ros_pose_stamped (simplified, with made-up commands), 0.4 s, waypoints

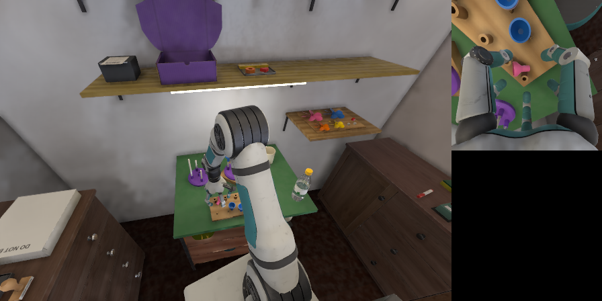R 507 -31 886, -9 -7 -99, 29 95 -10, 85, tips 0 -50 147, 48 -15 147, 30 41 147, -30 41 146, -48 -16 147. Base. Camera 19 152 1669, 69 -31 -66, -42 -91 0
pose: {position: {x: 0.5073, y: -0.0310, z: 0.8865}, orientation: {x: -0.148, y: -0.987, z: 0.044, w: 0.041}}
gripper: {position: 0.0854}
thumb: {thumb_x: 0.0000, thumb_y: -0.0504, thumb_z: 0.1470}
index: {index_x: 0.0481, index_y: -0.0155, index_z: 0.1467}
middle: {middle_x: 0.0300, middle_y: 0.0411, middle_z: 0.1466}
ring: {ring_x: -0.0297, ring_y: 0.0412, ring_z: 0.1464}
little: {little_x: -0.0479, little_y: -0.0155, little_z: 0.1466}
base: {forward: 0.0000, left: 0.0000, turn_left: 0.000}

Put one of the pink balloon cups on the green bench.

pose: {position: {x: 0.5251, y: -0.0539, z: 0.8828}, orientation: {x: 0.068, y: -0.994, z: 0.052, w: 0.074}}
thumb: {thumb_x: 0.0000, thumb_y: -0.0506, thumb_z: 0.1470}
index: {index_x: 0.0483, index_y: -0.0158, index_z: 0.1467}
middle: {middle_x: 0.0293, middle_y: 0.0404, middle_z: 0.1467}
ring: {ring_x: -0.0304, ring_y: 0.0412, ring_z: 0.1465}
little: {little_x: -0.0481, little_y: -0.0155, little_z: 0.1465}
